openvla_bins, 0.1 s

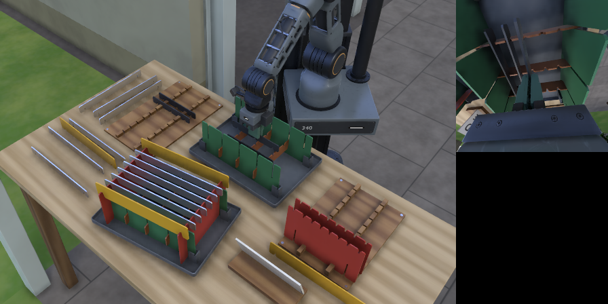R 83 -62 1510, 0 70 71, 65 -54 53, 3. Base. Camera 1952, 0 -70 -71

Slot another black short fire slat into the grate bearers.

128 131 131 128 128 128 0 128 128 128
